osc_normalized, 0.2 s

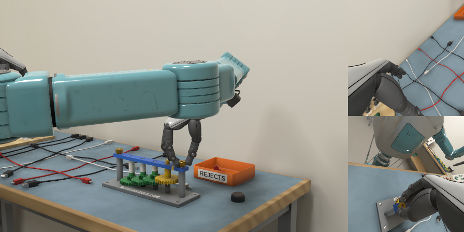R 534 -243 98, 0 0 -100, -61 79 0, 11, tips 15 33 125, 24 60 126, 7 59 126. L 460 293 206, 0 0 -100, -100 0 0, 96, tips 15 12 123, 21 -106 124, 4 -106 125. Base. Camera -269 -860 375, 77 61 -17, 62 -78 -1

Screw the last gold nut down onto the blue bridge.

[-0.006, 0.000, 0.001, -0.003, 0.006, -0.160, 1.00, 0.001, 0.024, -0.016, 0.000, -0.034, -0.011, -0.001, -0.026, -0.010, 0.000, 0.000, 0.000, 0.000, 0.000, 0.000, -1.00, 0.000, 0.000, 0.000, 0.000, 0.000, 0.000, 0.000, 0.000, 0.000, 0.000, 0.000, 0.000]
